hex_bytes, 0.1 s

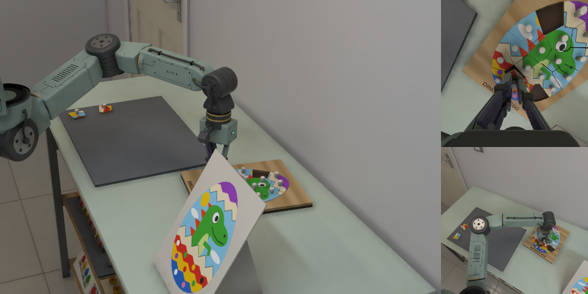R 9 879 1518, 0 100 0, 86 0 -51, 9. Base. Camera 1766, 1 47 88, 100 -2 0

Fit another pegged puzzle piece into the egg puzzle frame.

8088018358008007F3FFF800800800
